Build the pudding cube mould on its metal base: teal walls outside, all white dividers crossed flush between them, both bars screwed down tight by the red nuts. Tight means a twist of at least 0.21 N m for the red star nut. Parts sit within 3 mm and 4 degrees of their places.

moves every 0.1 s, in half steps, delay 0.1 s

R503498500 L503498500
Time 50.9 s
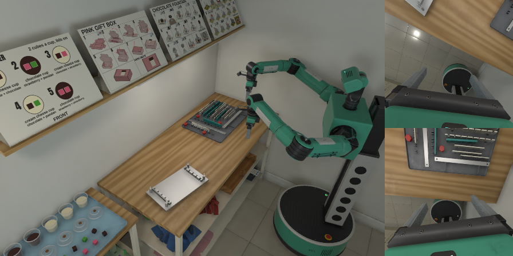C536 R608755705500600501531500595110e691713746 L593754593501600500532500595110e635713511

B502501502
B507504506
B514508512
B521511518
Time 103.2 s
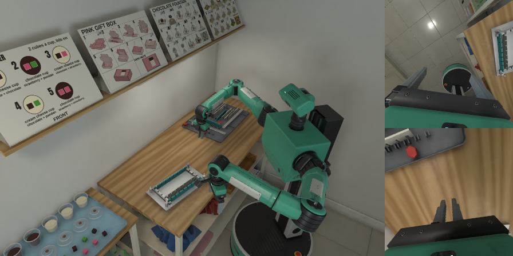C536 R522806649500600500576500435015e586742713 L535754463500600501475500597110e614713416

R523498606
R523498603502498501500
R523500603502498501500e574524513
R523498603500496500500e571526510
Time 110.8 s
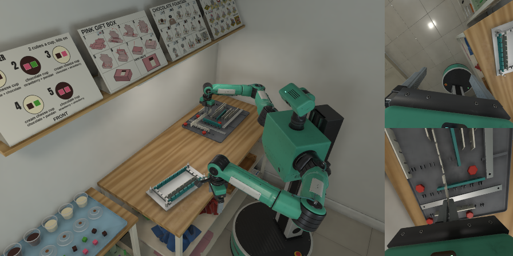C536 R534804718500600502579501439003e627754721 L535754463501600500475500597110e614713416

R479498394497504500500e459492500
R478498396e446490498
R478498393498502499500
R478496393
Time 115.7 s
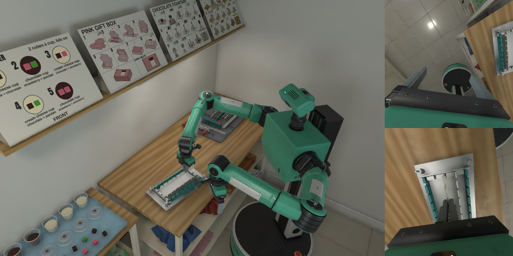C536 R499806562500600501571501429003e530732648 L535754463500600501475500597110e615713416

hold
hold
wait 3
R502512501
R499528502499498502500
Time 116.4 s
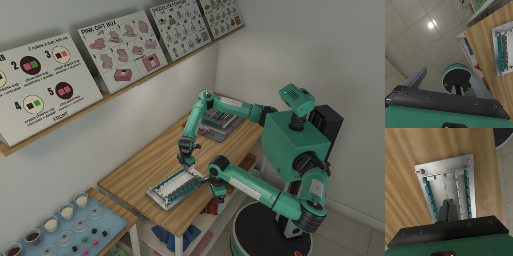C536 R499807563500600501571501429003e530732648 L535754463500600501475500597110e615713416

R499536502
R502534501
R503528502
R502520501
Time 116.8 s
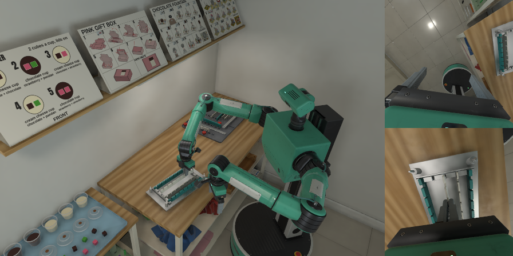C536 R499815563500600500571501430003e529736648 L535754463500600501475500597110e615713416

R502516501
R502514501
R502512501
R502514501
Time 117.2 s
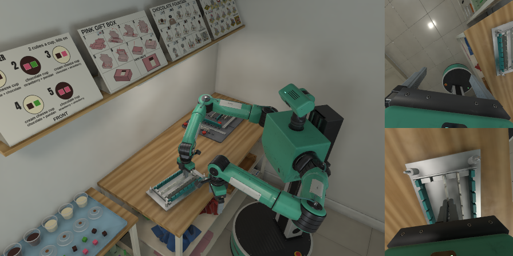C536 R499818563500600500571501430003e529738648 L535754463500600501475500597110e615713416

R502512501
R502510501
R502508501
R502506501
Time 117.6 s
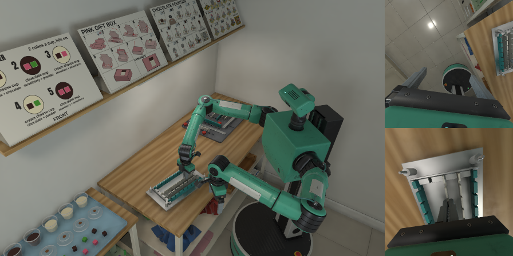C536 R499821563500600500571501430003e529740647 L535754463500600501475500597110e615713416

hold
hold
R502502501500500500512
hold
hold
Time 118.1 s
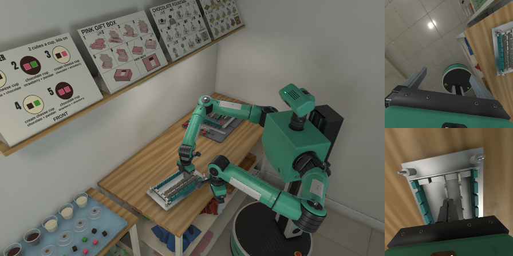C536 R499822563500600501571501430013e529740647 L535754463500600501475500597110e614713416

hold
R502482501
R502456501
R506438518
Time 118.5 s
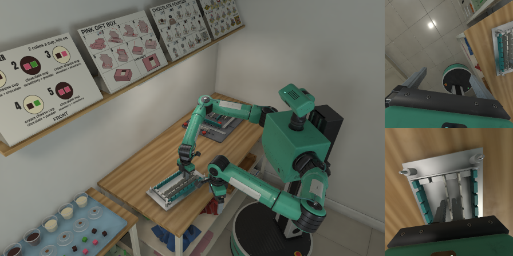C536 R499820563500600501571501430015e529740647 L535754463500600501475500597110e615713416

R515432545498498499500
R525444574498498499497e528472571
R532468592500498500500e536478583
R534486601501498498500
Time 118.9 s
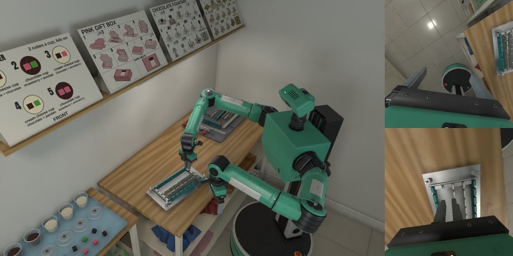C536 R502807574499600500572500431015e533733658 L535754463500600501475500597110e615713416

R533494603501496498500
R535498604
R534500601500498500500
R534498601500498497500
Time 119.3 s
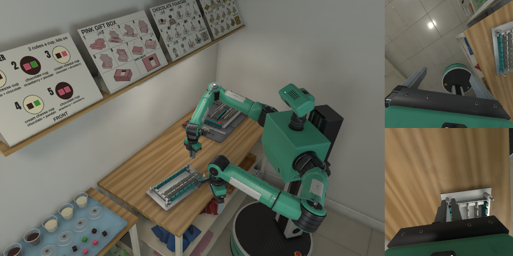C536 R509806597499600500574501432012e544733678 L535754463500600501475500597110e615713416

R533498603501496498500
R533500603e575512573
R536500600500498500500e580512569
R534498601500496500500
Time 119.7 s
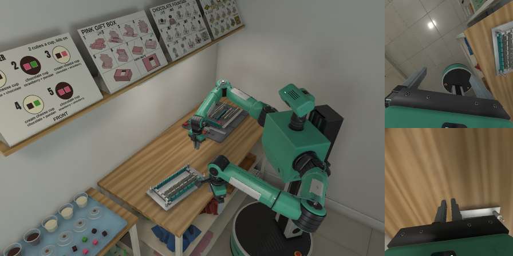C536 R516807620500600500575501434012e560736697 L535754463500600501475500597110e614713416

R534498601
R534498601501498498500
R533498600500496500500
R533498600
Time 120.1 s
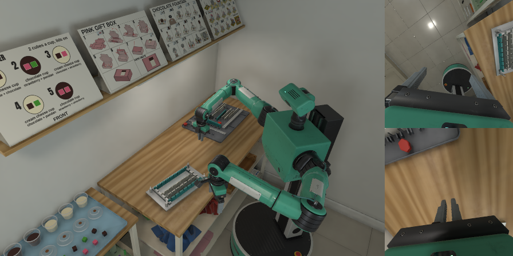C536 R523806643500600500577500436012e581741711 L535754463500600501475500597110e614713416

R534498601501498498500
R534498601501498498500e591528524
R533500600500496500500e586532517
R531500599e582532512
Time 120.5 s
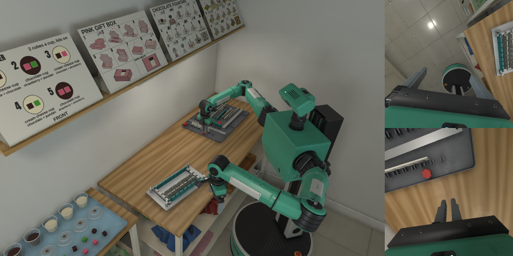C536 R530806665500600500578500437012e603747719 L535754463500600501475500597110e614713416

R531498602502498501500
R533498600502496501500
R534498601
R534498601501498498500e562518499
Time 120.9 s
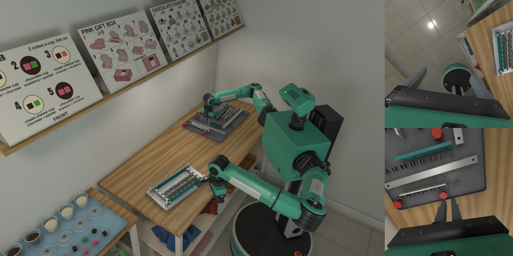C536 R536807688500600500580500439012e622753721 L535754463500600500475500597110e614713416

R531498599501496498500e554520497
R531498599502496501500e545514495
R534498601e541510494
R534498601502498501500e535506495
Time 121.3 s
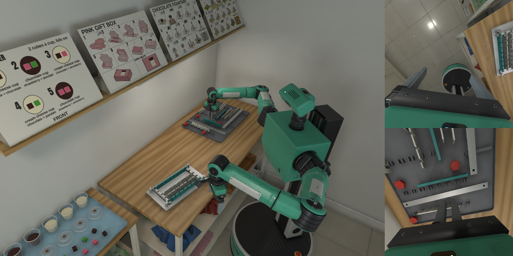C536 R543807711500600500581500441012e634757720 L535754463500600500475500597110e614713416

R533498603502496501500e527504496
R533500600e521504496
R531504599503498500500e512502497
R529512592503498500500e506498499
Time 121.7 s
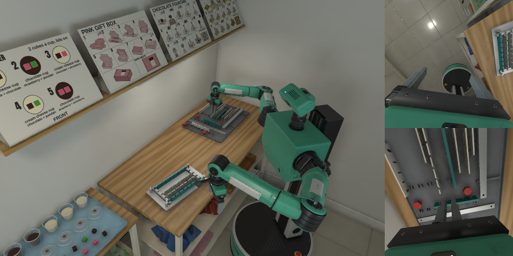C536 R550807733500600500582500443012e642758719 L535754463500600500475500597110e614713416

R528520584502498501500e506498499
R523526567502498501500
R517526547
R510524529
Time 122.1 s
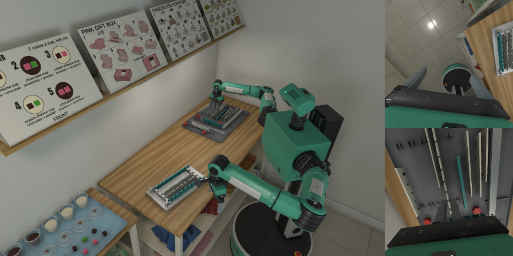C536 R555812750500600500583500444012e643758719 L535754463500600500475500597110e614713416

R506514512
R503506502
R503502500
hold
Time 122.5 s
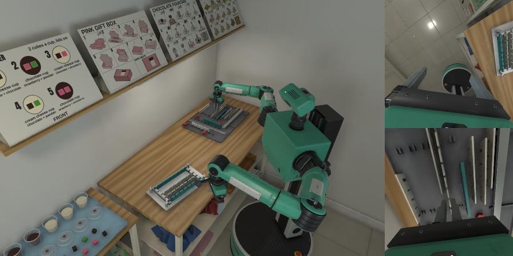C536 R556816753500600501583500444012e643758719 L535754463500600500475500597110e614713416

hold
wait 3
R501496496
hold
hold
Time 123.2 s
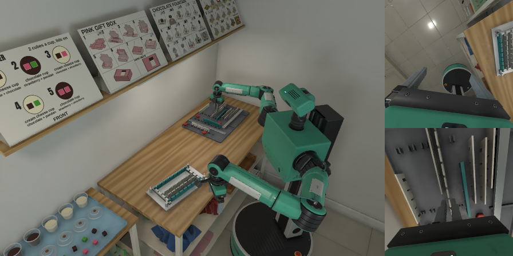C536 R556816753500600501583501444012e643758719 L535754463500600500475500597110e614713416

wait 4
R501518498500498500500e496510499
R503538500e496512499
R503540500e494506501
R503530500e494504501
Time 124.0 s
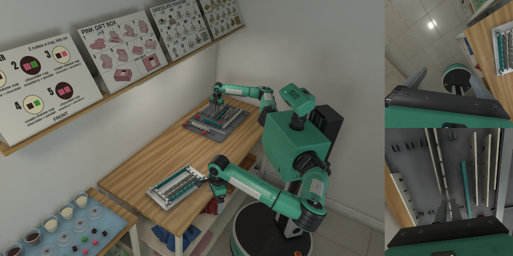C536 R556820753500600501583500445012e643760719 L535754463500600500475500597110e614713416

R501514498
hold
hold
R503496500500500500488
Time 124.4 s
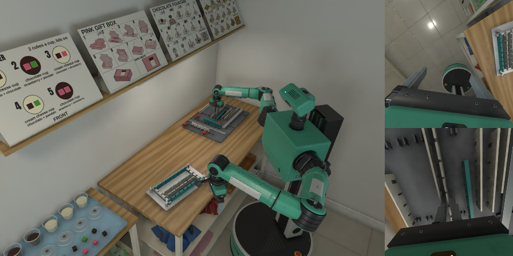C536 R556825753500600501583500445012e642760719 L535754463500600500475500597110e614713416

hold
hold
hold
R501492498
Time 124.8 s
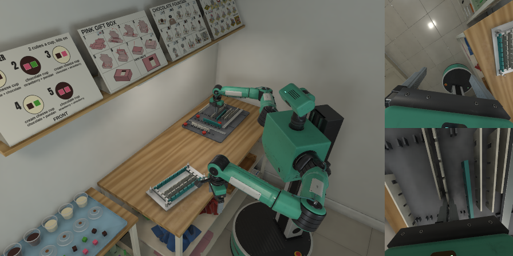C536 R556824753500600501583500445004e642760719 L535754463500600500475500597110e614713416

R501470498
R501444496
R495426478e499494502
R485422458500502500500e496496502
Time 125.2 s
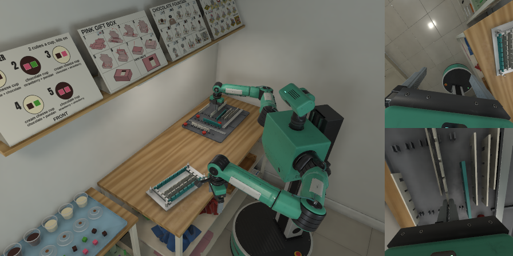C536 R556816752500600501583500445004e643758719 L535754463500600500475500597110e614713416

R474440433e490494503
R466460411e482496503
R462478403498502499500e476498504
R462490400498504499500e469492506
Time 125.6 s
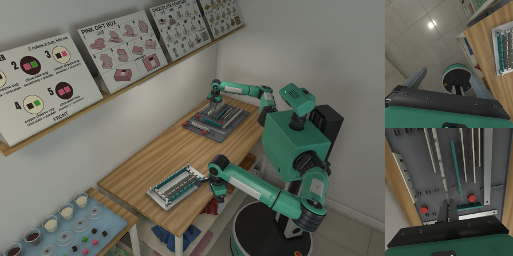C536 R549805736500600501583501444004e641758719 L535754463500600500475500597110e614713416

R462494400e465494505
R461496398500502500500e462494506
R462496400499504502500e452488505
R463498402e448488504
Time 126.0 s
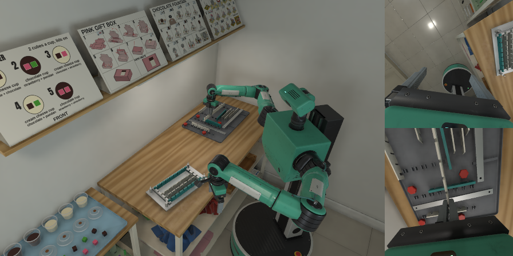C536 R540805715501600502581500442004e634756721 L535754463501600500475500597110e614713416

R460496402499502502500e439488503
R463498402500502500500
R463498399498504499500
R462498400
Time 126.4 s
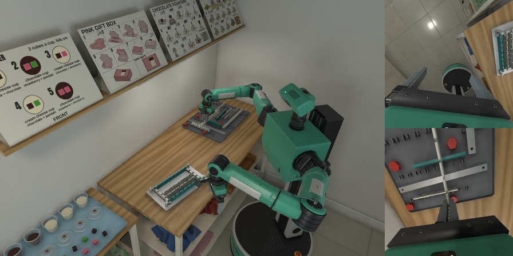C536 R532804693500600501580501440004e622753721 L535754463500600500475500597110e614713416

R462496403500502500500
R463496402
R463496402499502502500
R462496403499504502500
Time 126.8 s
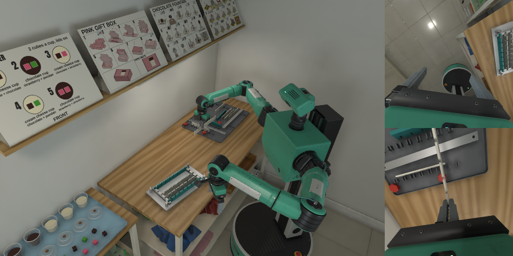C536 R523804671501600501579500439004e605747719 L535754463501600500475500597110e614713416

R462498403500504500500
R462498403
R462496403499502502500e408474458
R462496403499504502500e407468449
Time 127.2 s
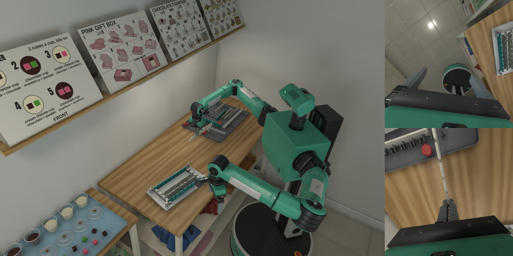C536 R514804649501600501578500437004e584742713 L535754463501600500475500597110e614713416

R460496402e408474445
R462496403500502500500e412482440
R462500403500502500500e414482434
R462498403e418482427
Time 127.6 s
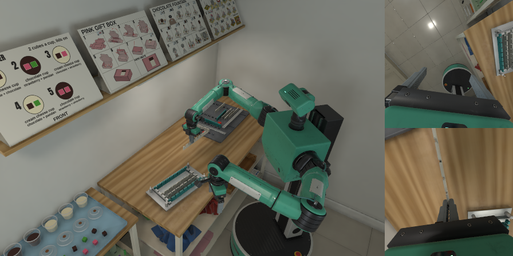C536 R505804627501600501576500435004e565737701 L535754463500600500475500597110e614713416

R462496403499504502500
R462496403
R460498402500502503500
R460498402502502501500
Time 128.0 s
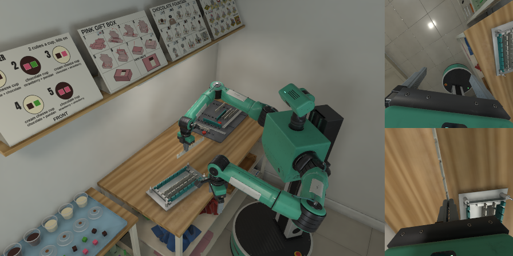C536 R496804605500600501575500434004e548734685 L535754463500600500475500597110e614713416

R461498405500502500500e443494408
R460498402499504502500e446498404
R460496402e454500404
R461498405499502502500e459502401
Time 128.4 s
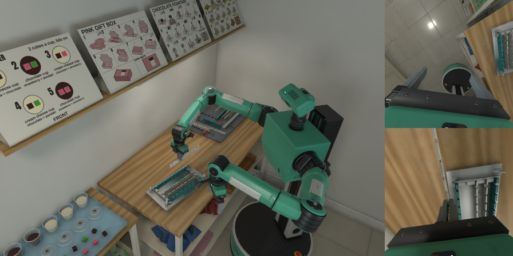C536 R488804583501600501573500432004e536732665 L535754463500600500475500597110e614713416

R459498404499502502500
R462498406500502503500
R466498411500502503500
R467500420
